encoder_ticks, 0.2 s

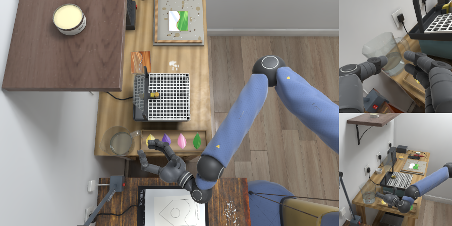R joints 53 60 -68 124 -27 -99 -121, 796 -423 987, 76 -58 -30, -64 -60 -48, 35, tips 0 -28 176, 15 26 178, -15 32 178. Torso joints 692. Camera 710 -336 1900, 0 -25 -97, -100 0 0
2646,2727,1270,3462,1741,920,674,35,0,-28,176,15,26,178,-15,32,178,692

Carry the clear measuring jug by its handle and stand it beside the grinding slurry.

2635,2716,1270,3455,1750,893,677,32,0,-27,176,15,26,177,-15,29,178,692
